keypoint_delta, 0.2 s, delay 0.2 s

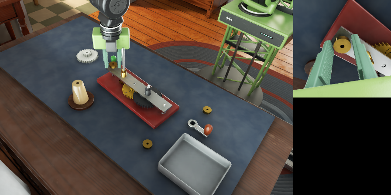R -89 536 650, 0 100 0, 100 0 7, 33. Camera 606, 4 73 69, 100 -5 0

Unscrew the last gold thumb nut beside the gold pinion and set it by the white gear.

R500500500512500491488500509
